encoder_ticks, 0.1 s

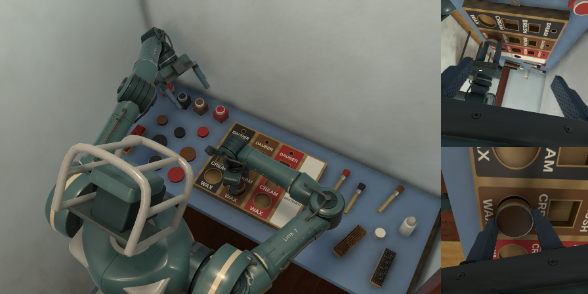R joints 86 22 -93 106 -95 86 -22, 398 -34 61, 0 0 -100, 97 26 0, 48. L joints 114 -5 139 58 74 109 44, 540 206 200, -22 -75 -63, 97 -25 -5, 110. Torso joints 335. Base. Camera -171 -427 1369, 43 33 -84, 52 -85 -7
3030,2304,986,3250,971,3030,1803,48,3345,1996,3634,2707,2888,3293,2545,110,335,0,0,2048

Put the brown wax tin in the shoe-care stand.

3027,2304,984,3249,968,3027,1803,38,3346,1996,3634,2707,2888,3293,2545,110,335,0,0,2048
